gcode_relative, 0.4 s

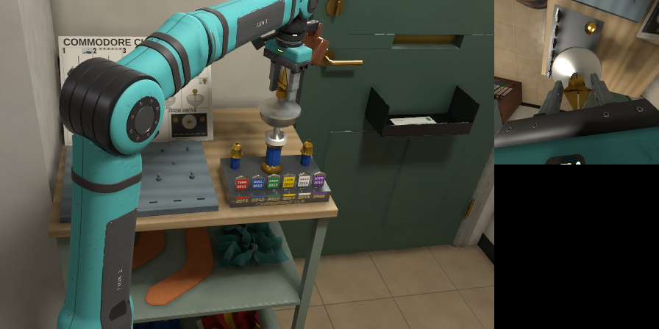R 619 -315 1048, 0 0 -100, 72 69 0, 50. Camera -502 -244 1590, 82 0 -57, 5 -100 8

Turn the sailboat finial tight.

G91 G1 X-0.3 Y-0.5 Z-0.4 A0.0 B0.1 C45.5 S43.1
